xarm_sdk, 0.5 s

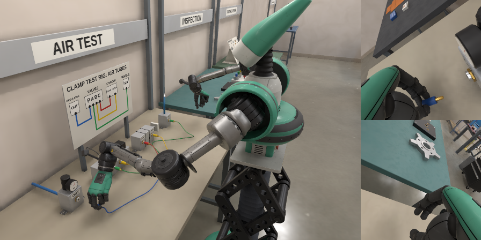R 442 -501 121, 1 -1 -100, -26 -97 1, 24, tips 15 27 124, 24 67 126, 7 66 125, -10 41 66, -22 39 59. L 488 431 47, 0 -1 -100, 18 -98 1, 4, tips 15 -36 125, 24 -57 127, 7 -52 125, -10 -42 56, -22 -42 51. Base. Camera -124 1016 798, 38 -82 -44, -90 -43 1
right.set_servo_cartesian([441.9, -500.8, 121.0, 179.7, -0.4, -15.0])
right.set_gripper_position(213)
right.move_thumb(15.1, 27.3, 124.1)
right.move_index(23.6, 66.5, 125.6)
right.move_middle(6.5, 66.2, 125.1)
right.move_ring(-10.0, 40.5, 66.0)
right.move_little(-21.7, 38.9, 59.4)
left.set_servo_cartesian([488.1, 430.9, 46.7, 179.6, 0.1, 10.6])
left.set_gripper_position(35)
left.move_thumb(14.9, -35.6, 124.8)
left.move_index(24.2, -57.0, 126.6)
left.move_middle(6.8, -52.1, 125.4)
left.move_ring(-10.2, -41.9, 55.8)
left.move_little(-21.8, -41.6, 50.9)
base.move(0.0, 0.0, 0.0)

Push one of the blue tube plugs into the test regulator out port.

right.set_servo_cartesian([441.6, -500.8, 121.1, 179.7, -0.4, -15.0])
right.set_gripper_position(216)
right.move_thumb(15.1, 27.4, 124.1)
right.move_index(23.6, 66.4, 125.6)
right.move_middle(6.6, 66.1, 125.1)
right.move_ring(-10.0, 40.6, 66.1)
right.move_little(-21.0, 38.7, 59.1)
left.set_servo_cartesian([463.4, 430.6, 23.6, 179.6, 0.1, 10.6])
left.set_gripper_position(0)
left.move_thumb(16.7, -51.1, 119.4)
left.move_index(22.1, -47.4, 123.1)
left.move_middle(5.7, -45.8, 122.2)
left.move_ring(-9.9, -41.7, 56.4)
left.move_little(-21.2, -41.1, 51.6)
base.move(0.2, 0.0, 0.0)
